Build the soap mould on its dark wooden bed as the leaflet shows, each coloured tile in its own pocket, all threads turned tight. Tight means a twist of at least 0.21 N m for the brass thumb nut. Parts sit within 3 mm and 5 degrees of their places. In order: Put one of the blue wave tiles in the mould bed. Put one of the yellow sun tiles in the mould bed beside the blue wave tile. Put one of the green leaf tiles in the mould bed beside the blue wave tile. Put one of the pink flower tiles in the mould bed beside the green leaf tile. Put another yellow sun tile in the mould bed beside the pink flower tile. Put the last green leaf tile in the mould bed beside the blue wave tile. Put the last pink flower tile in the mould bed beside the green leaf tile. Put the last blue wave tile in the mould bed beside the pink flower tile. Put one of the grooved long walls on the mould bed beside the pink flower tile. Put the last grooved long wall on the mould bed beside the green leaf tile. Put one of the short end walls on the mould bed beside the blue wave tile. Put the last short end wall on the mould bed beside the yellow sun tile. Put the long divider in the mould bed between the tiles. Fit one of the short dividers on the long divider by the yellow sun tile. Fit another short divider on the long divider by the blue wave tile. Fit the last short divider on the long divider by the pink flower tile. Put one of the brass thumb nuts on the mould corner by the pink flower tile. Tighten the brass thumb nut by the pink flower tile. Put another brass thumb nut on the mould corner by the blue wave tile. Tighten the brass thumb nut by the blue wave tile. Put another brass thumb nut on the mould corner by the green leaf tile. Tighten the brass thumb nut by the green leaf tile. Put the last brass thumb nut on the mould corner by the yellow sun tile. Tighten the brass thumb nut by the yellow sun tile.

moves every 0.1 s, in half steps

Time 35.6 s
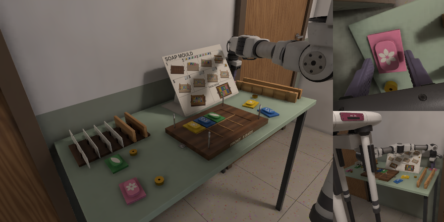C526 R591607573493599513551514415050e582540476

R496526502
R498514501
hold
hold
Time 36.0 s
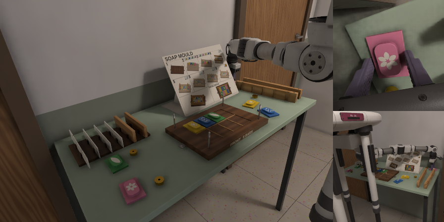C526 R591610573493599513552514416050e583542476

R500500500500502500470
hold
hold
hold
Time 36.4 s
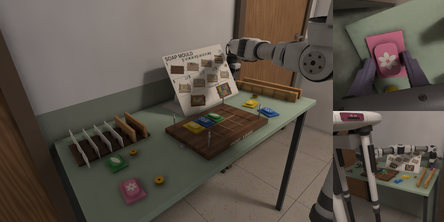C526 R591610573493599513551514415037e583542476

hold
hold
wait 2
R502484499
R502464499
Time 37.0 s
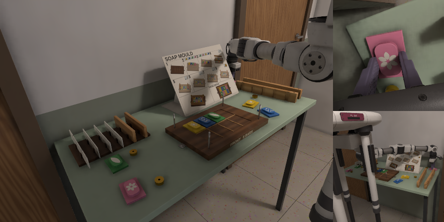C526 R591608573493599513551514415033e583541476

R501428497
R501400490499504498500
R505384477499512498500
R510384460497520499500
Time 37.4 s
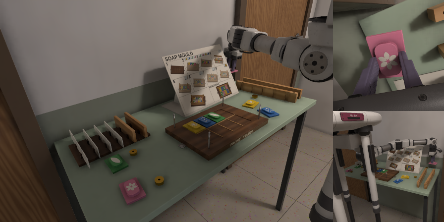C526 R592588570494599513546514412033e577531475

R518402433498534501500
R527428408497548499500
R527462387496556500500
R525486379496560500500
